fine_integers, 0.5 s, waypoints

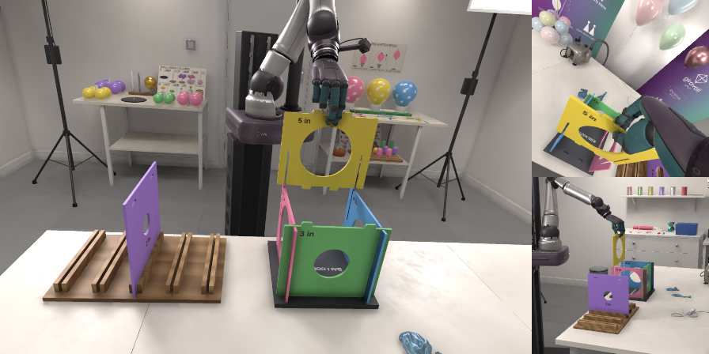R 489 11 1129, 10 0 -99, 96 -26 10, 0, tips 15 38 123, 22 52 125, 6 52 124, -9 40 62, -21 38 55. Base. Camera 1116 -378 1283, -86 33 -40, 32 94 8
48904,1148,112886,24391,18743,1224,0,1486,3799,12320,2235,5166,12514,565,5179,12377,-938,3971,6245,-2069,3818,5481,0,0,0

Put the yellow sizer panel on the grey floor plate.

48952,938,99774,24436,18777,1288,0,2001,7059,10609,1903,3340,11608,486,3784,11486,-951,3984,6249,-2034,3818,5453,3,2,0
